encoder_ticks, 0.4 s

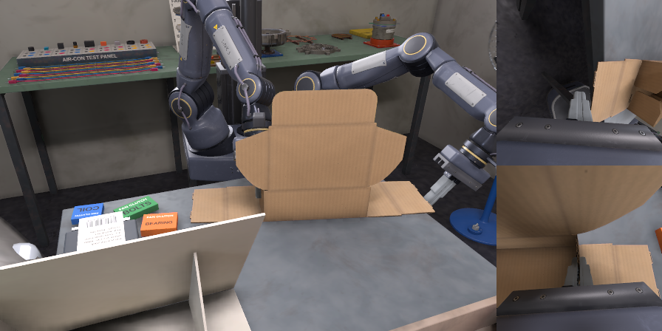R joints -50 33 -35 107 -35 26 54, 528 -102 44, 53 -8 -84, -12 -99 1, 2. L joints 31 52 27 55 -9 85 -19, 570 296 -6, -9 -56 -82, -14 -81 57, 0. Torso joints 381. Base. Camera 1225 -289 495, -86 20 -47, 23 97 -1
1482,2426,1652,3266,1646,2342,2659,2,2402,2644,2360,2672,1947,3012,1831,0,381,0,0,2048

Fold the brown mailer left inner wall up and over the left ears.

1497,2448,1666,3256,1655,2362,2643,0,2394,2631,2367,2696,1964,3006,1848,0,380,0,0,2048
